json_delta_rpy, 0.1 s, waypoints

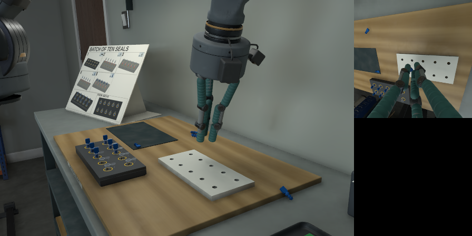R 564 -93 88, 1 30 -95, 66 -72 -22, 13. Base. Camera 223 -592 278, 47 85 -25, 87 -49 -4

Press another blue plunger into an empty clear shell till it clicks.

{"arm": {"position": {"x": -65.3, "y": 45.9, "z": 4.0}, "rotation": {"roll": 12.7, "pitch": -17.4, "yaw": 27.5}, "grip": 0.07}, "base": {"forward": 0.0, "left": -0.1, "turn_left": 0.0}}
